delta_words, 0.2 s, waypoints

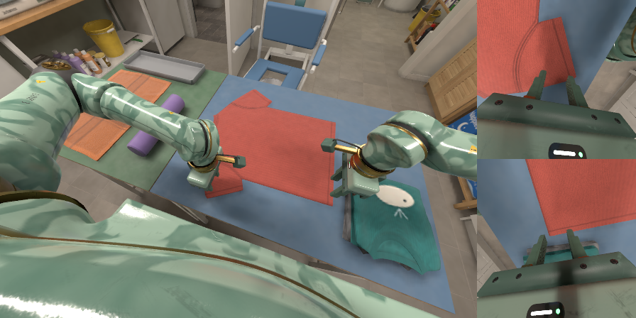R 270 418 156, 0 100 -1, 31 0 95, 40. L -80 457 188, 0 100 0, -32 1 -95, 40. Base. Camera 1301, 0 87 50, 100 0 0

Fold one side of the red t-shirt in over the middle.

R right 5 down 20 near 4 cw 1 L down 5 near 4 tipaway 0 B500500500
